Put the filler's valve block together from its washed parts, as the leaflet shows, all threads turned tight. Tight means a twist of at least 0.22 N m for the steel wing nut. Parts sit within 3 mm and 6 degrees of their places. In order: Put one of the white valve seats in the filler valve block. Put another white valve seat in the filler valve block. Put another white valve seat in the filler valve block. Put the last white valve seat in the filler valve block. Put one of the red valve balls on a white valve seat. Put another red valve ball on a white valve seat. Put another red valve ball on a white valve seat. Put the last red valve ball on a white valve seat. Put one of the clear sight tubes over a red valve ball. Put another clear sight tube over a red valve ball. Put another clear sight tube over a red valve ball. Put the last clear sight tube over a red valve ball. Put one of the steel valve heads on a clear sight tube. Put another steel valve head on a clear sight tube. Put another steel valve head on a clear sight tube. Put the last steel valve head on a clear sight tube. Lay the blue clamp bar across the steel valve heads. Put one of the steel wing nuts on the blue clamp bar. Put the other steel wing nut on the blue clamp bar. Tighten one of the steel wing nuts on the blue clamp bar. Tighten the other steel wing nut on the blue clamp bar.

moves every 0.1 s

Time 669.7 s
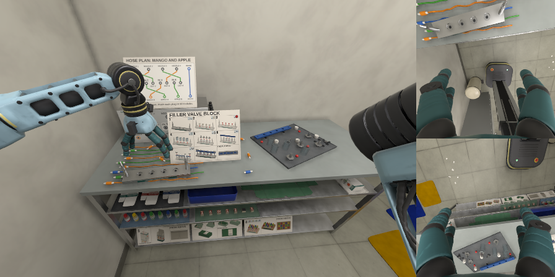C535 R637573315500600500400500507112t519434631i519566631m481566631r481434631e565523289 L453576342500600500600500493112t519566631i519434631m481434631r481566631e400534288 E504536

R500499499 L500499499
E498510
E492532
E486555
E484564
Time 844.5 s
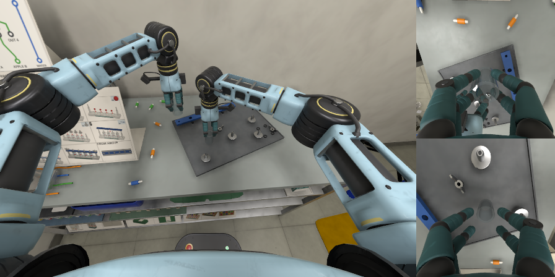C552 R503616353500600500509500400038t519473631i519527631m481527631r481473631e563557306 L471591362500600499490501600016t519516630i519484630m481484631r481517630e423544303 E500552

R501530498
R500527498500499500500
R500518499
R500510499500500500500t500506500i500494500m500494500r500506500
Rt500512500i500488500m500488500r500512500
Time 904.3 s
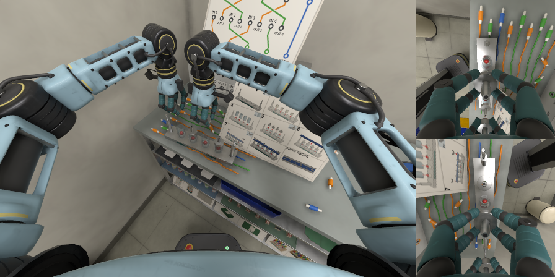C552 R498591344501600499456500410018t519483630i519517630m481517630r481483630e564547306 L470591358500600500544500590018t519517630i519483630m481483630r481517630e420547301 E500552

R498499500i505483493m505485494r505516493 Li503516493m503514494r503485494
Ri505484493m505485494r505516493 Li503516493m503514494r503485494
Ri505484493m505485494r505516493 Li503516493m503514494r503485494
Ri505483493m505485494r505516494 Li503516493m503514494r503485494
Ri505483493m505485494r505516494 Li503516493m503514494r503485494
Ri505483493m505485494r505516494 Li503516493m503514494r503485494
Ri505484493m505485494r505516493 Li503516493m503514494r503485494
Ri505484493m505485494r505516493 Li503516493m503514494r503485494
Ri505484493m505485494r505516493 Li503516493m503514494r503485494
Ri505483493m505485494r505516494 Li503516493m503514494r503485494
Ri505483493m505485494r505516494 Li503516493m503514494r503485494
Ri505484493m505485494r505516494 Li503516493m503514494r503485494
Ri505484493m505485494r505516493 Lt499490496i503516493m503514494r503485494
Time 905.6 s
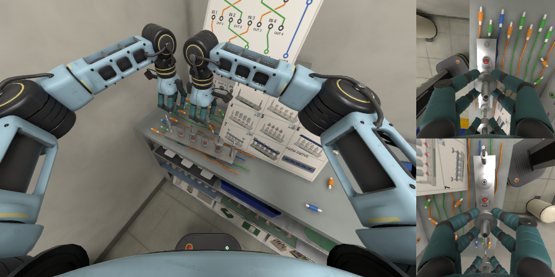C552 R498591345500600500456500410018t519483630i519517630m481517630r481483630e563547306 L470591359500600500544500590018t519517630i519483630m481483630r481517630e420547301 E500552

Ri505484493m505485494r505516493 L501499498i503516493m503514494r503485494
R502499499i505484493m505485494r505516493 L502499498i503516493m503514494r503485494
Ri505484493m505485494r505516493 Li503516494m503514495r503485495
Ri505484493m505485494r505516494 Li503516494m503514495r503485495
Ri505483493m505485494r505516494 Li503516494m503515495r503485495
Ri505484493m505485494r505516494 Li503516494m503515494r503485494
Ri505484493m505485494r505516493 Li503516494m503515494r503486494
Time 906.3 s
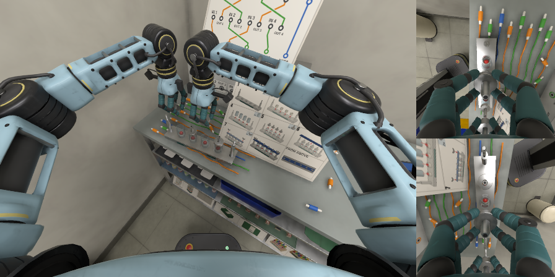C552 R498591345500600500456500410018t519483630i519517630m481517630r481483630e563547306 L470591358500600500544500590019t519517630i519483630m481483630r481517630e420547302 E500552

R501504499i505484493m505485494r505516493 L501504498i503516494m503515494r503486494
R501519499i505484493m505485494r505516493 L501519499500501500500i503516494m503515494r503486494
R501535499i505484493m505485494r505516493 L501534500i503516493m503515494r503486494
R501546500i505484493m505485494r505516493 L500546500i503516493m503515494r503486494
R501547500i505484493m505485494r505516494 L501547500i503516493m503515494r503486494
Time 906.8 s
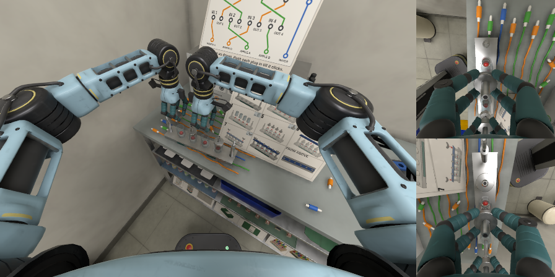C552 R498599345500600500456500410018t519483630i519517630m481517630r481483630e564552306 L471599359500600500545500589019t519517630i519482630m481483630r481516630e420551302 E500552

R501538499i505484493m505485494r505516494 L500538499501500500500i503516494m503515494r503486494
R500526498i505484493m505485494r505516493 L501525498i503516494m503515494r503486494
Ri505484493m505485494r505516493 L500512498i503516494m503515494r503486494
R501504498i505484493m505485494r505516493 Li503516493m503515494r503486494
Ri505484493m505485494r505516493 Li503516493m503515494r503486494
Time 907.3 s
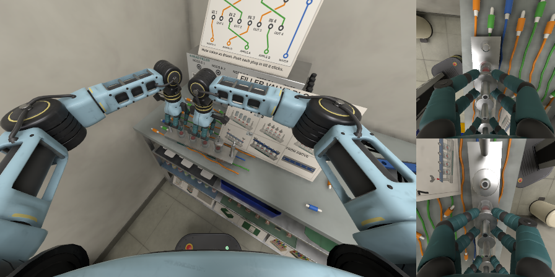C552 R498613345500600500456500410018t519483630i519517630m481517630r481483630e564557306 L471613359500600500545500589019t519517630i519482630m481483630r481516630e419556301 E500552

Ri505484493m505485494r505516493 Li503516493m503515494r503486494
Ri505484493m505485494r505516493 Li503516493m503515494r503486494
R500499498i505484493m505485494r505516493 Li503516494m503515494r503486494
R500501498i505484493m505485494r505516493 L501501499i503516494m503515494r503486494
R500503498501500501500i505484493m505485494r505516493 L501503499500499500500i503516494m503515494r503486494
R500505499i505484493m505485494r505516493 L501504498i503516493m503515494r503486494
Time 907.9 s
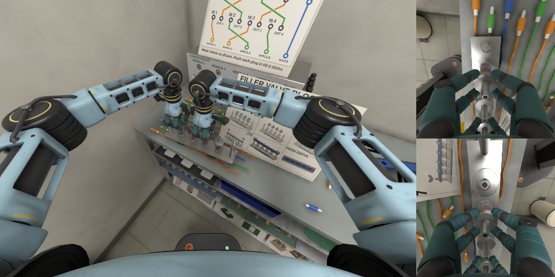C552 R498614345500600500456500410018t519483630i519517630m481517630r481483630e564558306 L471614359500600500544500590019t519517630i519482630m481483630r481516630e420557302 E500552

R500505499i505484493m505485494r505516493 L501504498i503516493m503515494r503486494
R500505499i505484493m505485494r505516493 L500505498t499491497i503516493m503515494r503486494
R500504498i505484493m505485494r505516493 L500504499i503516494m503515494r503486494
R501502498i505484493m505485494r505516493 L500502499i503516494m503515494r503486494
Ri505484493m505485494r505516493 Li503516494m503515494r503486494
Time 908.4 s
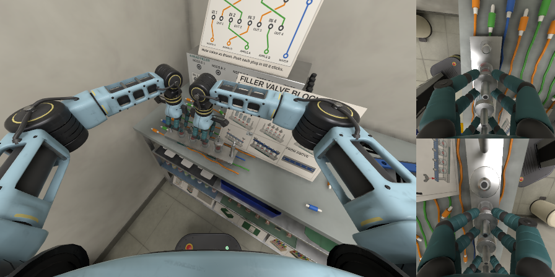C552 R498616345499600501456500410018t519483630i519517630m481517630r481483630e564559305 L471616359500600500544500590019t518517630i519483630m481483630r481517630e420557301 E500552

Ri505484493m505485494r505516493 Li503516494m503515494r503486495
Ri505484493m505485494r505516493 Li503516494m503515494r503486495
Ri505484493m505485494r505516493 Li503516493m503515494r503486494
Rt499506499i503490497m503491497r503510497 Lt499494499i502510497m502509497r502491497
Rt500501500i501498500m501498500r501502500 Lt500499500i500502500m500502500r500498500
Rt500498500i500502500m500502500r500498500 Lt500502500i500498500m500498500r500502500
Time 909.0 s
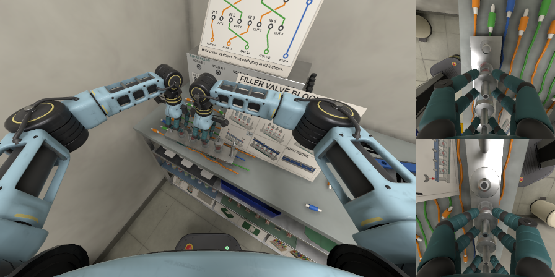C552 R498616345499600501456500410020t519482630i519518630m481518631r481482631e565559306 L471616359500600500544500590021t519518631i519481631m481482630r481518630e420558302 E500552

Rt500496500i500504500m500504500r500496500 Lt500503500i500496500m500496500r500503500
Rt500493500i500506500m500507500r500493500 Lt500507500i500493500m500493500r500507500
Rt500492500i500508500m500508500r500492500 Lt500508500i500492500m500492500r500508500
Lt500506500i500494500r500507500
Rt500498501i500503501 Li500497500
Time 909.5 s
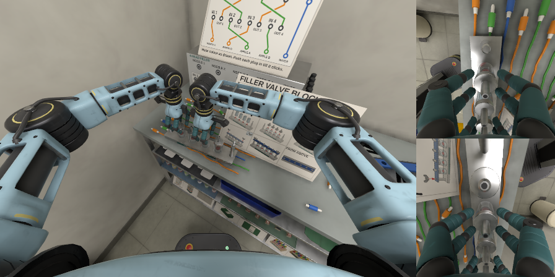C552 R498616345499600501456500410038t519473630i519527630m481526631r481474631e564559305 L471616359500600500544500590038t519527631i519473631m481473631r481526630e420557302 E500552

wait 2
Lm500500501r500500501
Rm500500501
hold
Rr500500501
R500498499 L500498499
R500493499499500499500 L500494499
R500486499 L500488498
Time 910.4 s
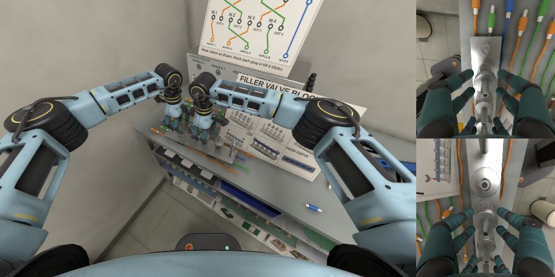C552 R498615345500600500456500410037t519473631i519527631m481527631r481473631e564558305 L471615359500600500544500590039t519527631i519473631m481473631r481527631e420557302 E500552

R500479499 L501482498
R502469498t500496500i500504500m500504500r500496500 L500472498t500504501i500496501m500496500r500504500
R506453497 L499457498
R517446493500499500500 L493449492500495500500t500503500
R537455487500496500500 L478454480500484500500
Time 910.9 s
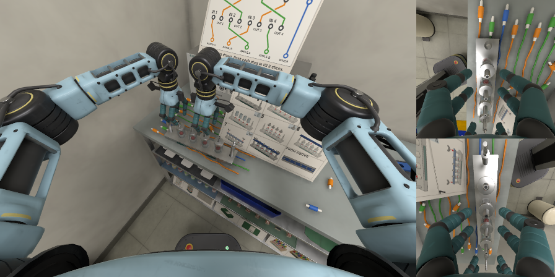C552 R502597344500600500456500410044t519470631i519530631m481531631r481469631e566551306 L469599357500600501540499591046t519531631i519469631m481469631r481531631e418551301 E500552

R557472481499493500500t500499500 L464467468500469500500
R569486477499489500500 L453481461499455500500
R572494475499487500500 L449491457499446500500
R573497475499486499500 L447496456498441500500
R573498474499486499500 L448498456498439500500
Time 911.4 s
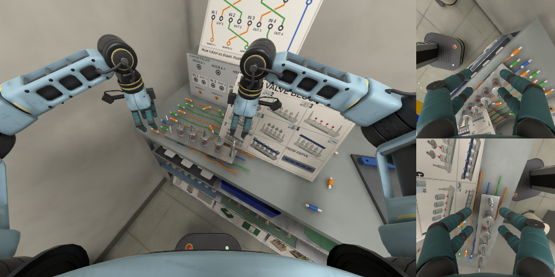C552 R532592334499600501473501404045t519469631i519530631m481531631r481469631e594550297 L447592340500600502467499594046t519531631i519469632m481469631r481531631e396549288 E500552

R573498475499486499500 L451498459498439500500e461499455
R572498475499486499500 L457498464498443500500
R569498476498486499500 L467499472498450500500
R561498479498487499500 L477500481498462500500
R548499484499488499500 L488500489498478500500
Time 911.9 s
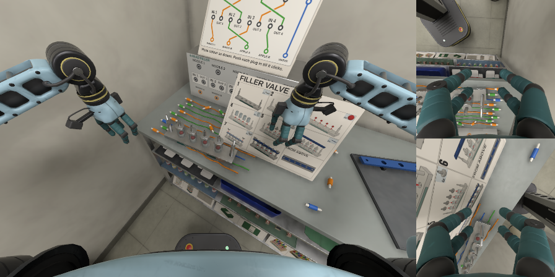C552 R562590325499600501494500400045t519469631i519530631m481531631r481469631e617551277 L431591328500600501411500545046t519531631i519469632m481469631r481531631e382549271 E500552

R533500488499491499500
R518500493
hold
hold
hold
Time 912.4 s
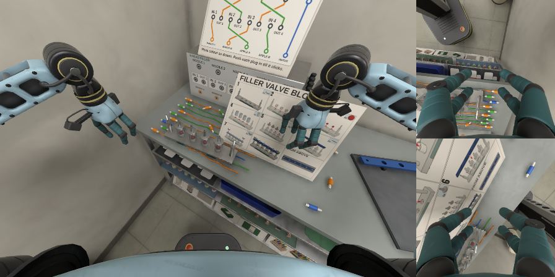C552 R568590323500600500500500400045t519469631i519530631m481531631r481469631e621551270 L431591327500600500409500541046t519531631i519469632m481469631r481531631e382549269 E500552

hold
B500499498
B499494491
B497485479
B495476466
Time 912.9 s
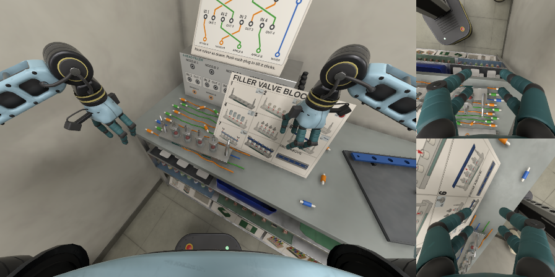C552 R569590322501600499500499400045t519469631i519530631m481531631r481469631e623551270 L431591327501600500409501541046t519531631i519469632m481469631r481531631e384549269 E500552

R506501498 B494469454
B492462444
B490457437
B489453431
B488451426
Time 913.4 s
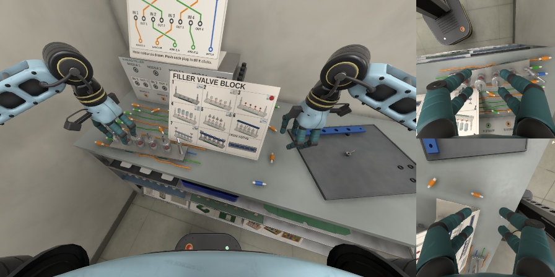C552 R568590322500600499500499400045t519469631i519530631m481531631r481469631e617551273 L431591327500600500409501541046t519531631i519469632m481469631r481531631e378549266 E500552

B488449424
B488449425
B489451428
B489455433
B490459440
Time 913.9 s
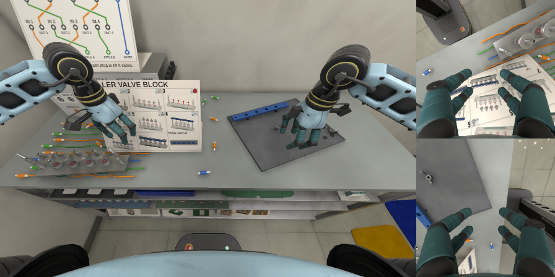C552 R568591322500600499500499400045t519469631i519530631m481531631r481469631e617551272 L430590327500600499409500541046t519531631i519469632m481469631r481531631e377549267 E500552

B492465448
B495473459
L497501500 B496480471
B498488483
B500495492
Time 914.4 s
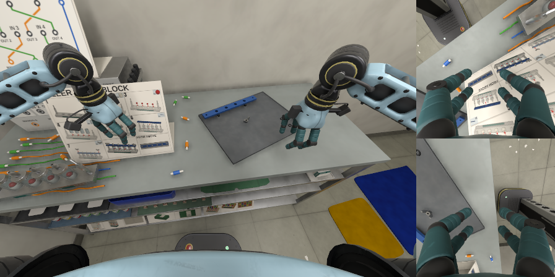C552 R568590323500600500500500400045t519469631i519530631m481531631r481469631e620551271 L430591327500600500409500541046t519531631i519469632m481469631r481531631e380549269 E500552

B503494490
B507487479
B512478466
B515470455
B517464445
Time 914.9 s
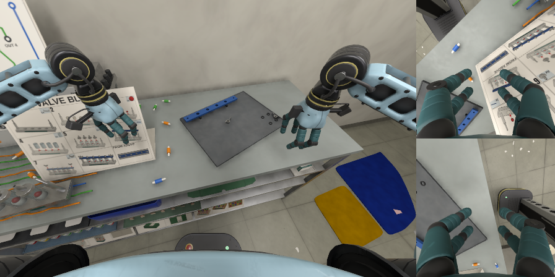C552 R569590323500600499500499400045t519469631i519530631m481531631r481469631e619551271 L431591327500600500409501541046t519531631i519469632m481469631r481531631e380549266 E500552

B519459436
B521454430
B522452427
B522451425
B522452426
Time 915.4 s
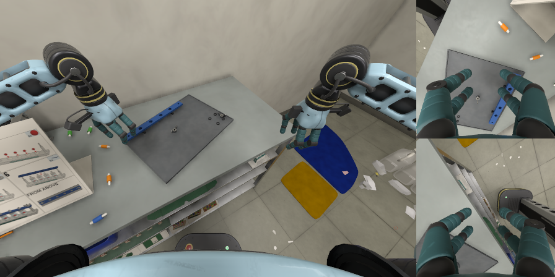C552 R568590322500600499500499400045t519469631i519530631m481531631r481469631e617551271 L431591327500600499409501541046t519531631i519469632m481469631r481531631e378549264 E500552

B521454429
L500499498501500500500 B520458435
B518463443
B515469452
L497500498 B512476463
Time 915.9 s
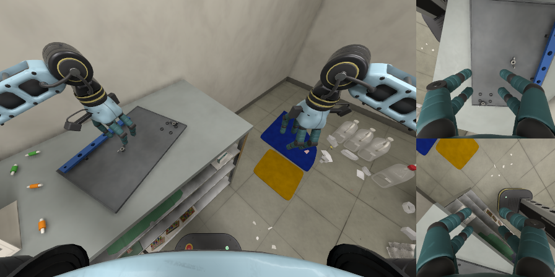C552 R568591322500600499500499400045t519469631i519530631m481531631r481469631e618551270 L430591327500600500409500541046t519531631i519469632m481469631r481531631e379549266 E500552

B508484475
B504492488
hold
hold
hold
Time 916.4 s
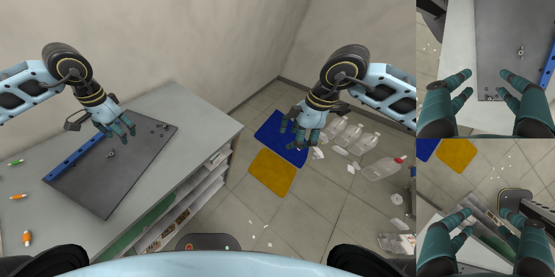C552 R568590322500600500500500400045t519469631i519530631m481531631r481469631e622551270 L431591327500600500409500541046t519531631i519469632m481469631r481531631e382549269 E500552

hold
hold
hold
hold
hold
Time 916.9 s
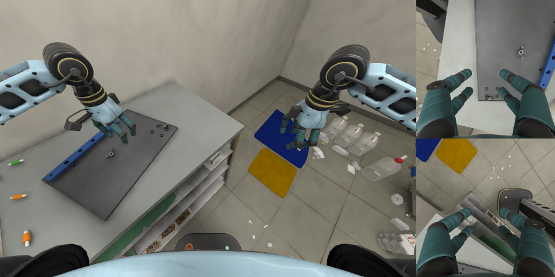C552 R568590323500600500500500400045t519469631i519530631m481531631r481469631e621551270 L431591327500600500409500541046t519531631i519469632m481469631r481531631e382549269 E500552

L488504502
L475509506
L459515509
L448518512
L441521513
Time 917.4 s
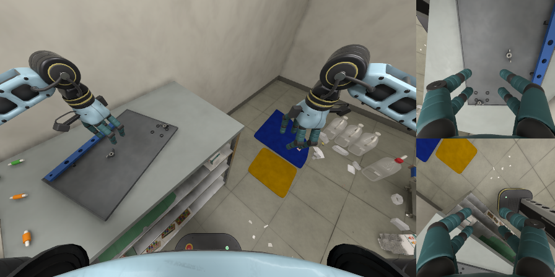C552 R568590323500600500500500400045t519469631i519530631m481531631r481469631e621551270 L418595331501600500409501541046t519531631i519469632m481469631r481531631e379551265 E500552

L438522514
L437523515
L437522515
L437522515
L438522514
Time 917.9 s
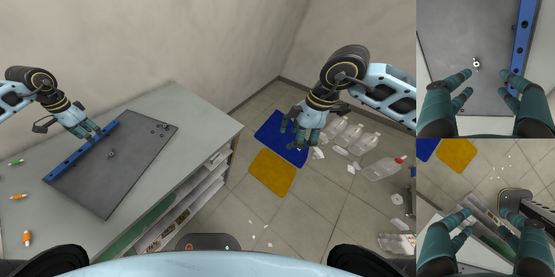C552 R568590323500600500500500400045t519469631i519530631m481531631r481469631e621551270 L387607338502600499409502541046t519531631i519469632m481469631r481531631e378553262 E500552

L442521514
L447519512
L458514510
L470510507
L484505504
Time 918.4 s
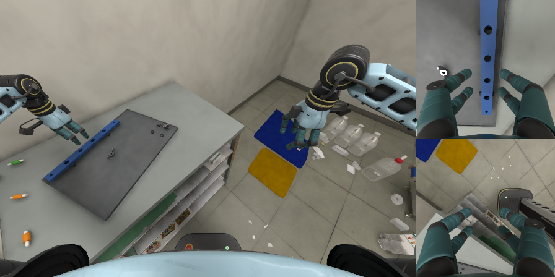C552 R568590322500600500500500400045t519469631i519530631m481531631r481469631e622551270 L367615343501600499409501541046t519531631i519469632m481469631r481531631e381555268 E500552

L494501501
hold
hold
hold
hold
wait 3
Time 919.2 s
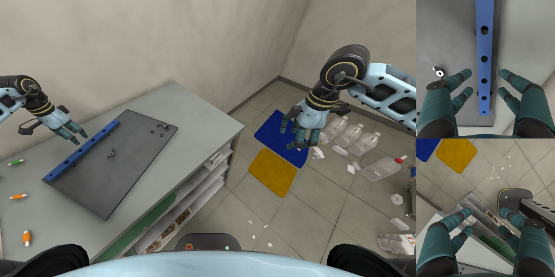C552 R568590322500600500500500400045t519469631i519530631m481531631r481469631e622551270 L366615344500600500409500541046t519531631i519469632m481469631r481531631e381556268 E500552

L503509500e501498503
L504520501e503502505
L504529500
L502532499
L501529499
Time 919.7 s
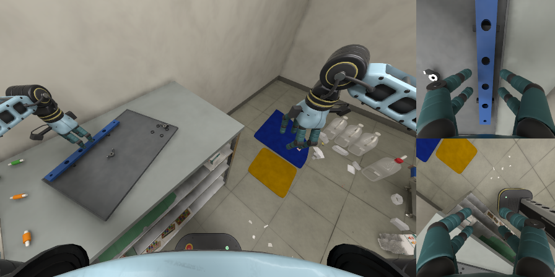C552 R568590323500600500500500400045t519469631i519530631m481531631r481469631e621551270 L367624344500600500409500541046t519531631i519469632m481469631r481531631e382557270 E500552

L500522499
L501514499
L501507499t500494500i500507500m500506500r500494500
L501503499t500488500i500513500m500512500r500488500
L501501499t500488500i500513500m500513500r500488500
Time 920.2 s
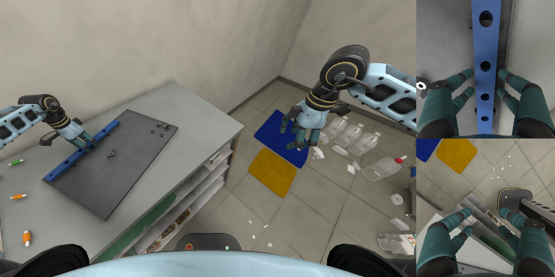C552 R568590322500600500500500400045t519469631i519530631m481531631r481469631e622551270 L367631344500600500409500541036t519526631i519474632m481473632r481526631e383559271 E500552

Lt500497500i500506499m500505499r500495499
Lt500492497i500516494m500515495r500486495
Lt500483493i500528487m500527488r500473488
L500500499t500478490i500534482m500533483r500467483
Li500533483r500467484
hold
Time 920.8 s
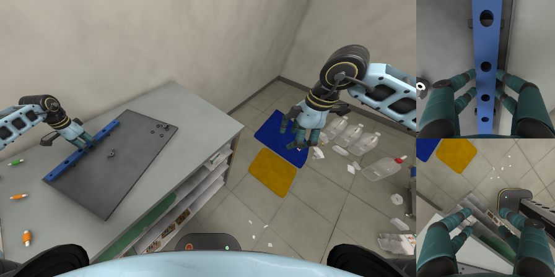C552 R568590322500600500500500400045t519469631i519530631m481531631r481469631e622551270 L367631344500600500409500541027t519522630i519478631m481478631r481522631e383560271 E500552

hold
L501484499500500501500
L504469498
L520457496500505501500
L538454494500510500500
